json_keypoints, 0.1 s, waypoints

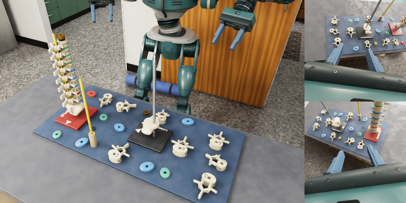R 431 -187 338, 66 30 -69, 42 -91 1, 60. L 513 321 333, 65 -30 -70, -43 -90 -1, 60. Base. Camera 1352 323 701, -75 -24 -61, -30 95 0
{"right": {"points": [351.4, -223.4, 420.3, 413.9, -151.3, 337.4, 447.3, -223.5, 337.8]}, "left": {"points": [435.2, 357.1, 416.7, 495.5, 284.5, 332.5, 530.0, 356.7, 332.9]}, "base": [0.0, 0.0, 0.000]}

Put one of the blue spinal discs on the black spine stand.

{"right": {"points": [352.9, -222.8, 421.9, 414.0, -150.8, 337.8, 447.8, -222.9, 338.3]}, "left": {"points": [435.6, 356.8, 417.8, 495.0, 284.4, 332.8, 529.9, 356.4, 333.5]}, "base": [10.2, 22.5, -0.051]}
